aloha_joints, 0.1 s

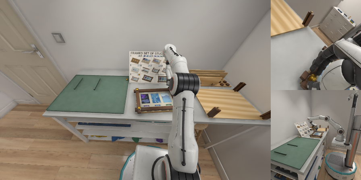R joints -1 45 53 -83 157 87, 636 -61 73, 0 -1 -100, -91 -41 1, 27, tips 22 42 177, 34 90 178, 9 90 178, -14 57 91, -31 56 82. Torso joints 340. Base. Camera 23 168 609, 70 10 -71, 15 -99 0
[-0.023, 0.783, 0.931, -1.453, 2.736, 1.523, 0.20, 0.022, 0.042, 0.177, 0.034, 0.090, 0.178, 0.009, 0.090, 0.178, -0.014, 0.057, 0.091, -0.031, 0.056, 0.082, 0.340, 0.000, 0.000, 0.000]

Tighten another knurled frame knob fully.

[-0.041, 0.750, 0.987, -1.395, 2.608, 1.545, 0.19, 0.022, 0.042, 0.177, 0.034, 0.090, 0.178, 0.009, 0.090, 0.178, -0.014, 0.057, 0.093, -0.030, 0.056, 0.084, 0.340, 0.000, 0.000, 0.000]
